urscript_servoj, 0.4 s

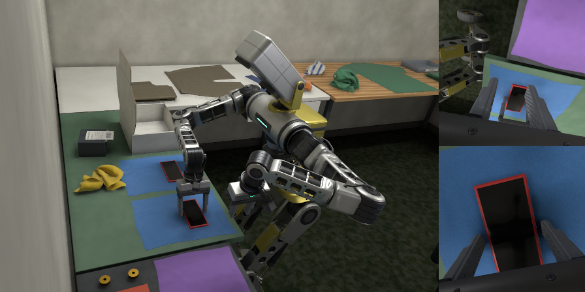R joints 70 8 -84 92 -108 82 -7, 388 83 17, 0 21 -98, 100 -1 0, 82. L joints 125 84 -111 122 -68 91 -51, 331 304 183, 0 -26 -97, 100 0 0, 40. Torso joints 354. Base. Camera 790 1038 895, -38 -78 -50, -92 38 11
servoj([1.2281, 0.1375, -1.4692, 1.6044, -1.8857, 1.4247, -0.1248]) # right
rq_move(66) # right
servoj([2.1794, 1.4626, -1.9332, 2.1209, -1.1845, 1.5831, -0.8920]) # left
rq_move(162) # left
set_torso([0.354])
set_base([0.000, 0.000, 0.0000])

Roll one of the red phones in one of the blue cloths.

servoj([1.2351, 0.1374, -1.4640, 1.6082, -1.8788, 1.4320, -0.1221]) # right
rq_move(61) # right
servoj([2.1674, 1.4617, -1.9381, 2.1408, -1.1941, 1.5625, -0.8775]) # left
set_base([0.000, 0.000, 0.0003])
